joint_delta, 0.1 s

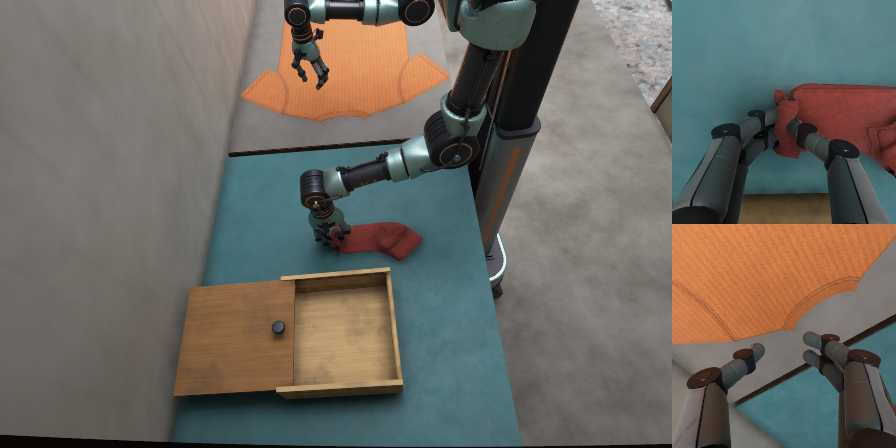R joints 1 3 100 3 -101 -143, 424 -251 152, 0 0 -100, -80 60 0, 42, tips 0 -30 146, 12 29 147, -12 29 147. L joints 3 2 74 2 -80 -2, 407 254 19, -6 0 -100, -100 3 6, 4, tips 0 12 146, 12 -10 147, -12 -8 148. Torso joints 923. Base. Camera 314 830 1013, 7 -53 -85, -99 7 -13

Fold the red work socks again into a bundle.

R501500500500500500499t500500500i500500500m500499500 L498500499500503499497t500498499i500506499m500508499 B500500500
